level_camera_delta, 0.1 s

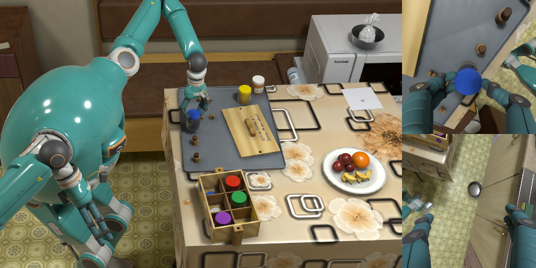R -228 1158 858, 37 92 -14, 36 -28 -89, 126, tips 0 -75 146, 12 74 147, -12 74 147. L 19 1387 1548, -3 100 -2, -82 -3 -57, 42, tips 0 30 145, 12 -29 146, -12 -29 146. Base. Camera 2241, 2 70 72, 100 -3 0

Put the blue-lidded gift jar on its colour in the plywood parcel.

R500500500 L500494500500500500485t500473490i500520494m500522493 B500500500
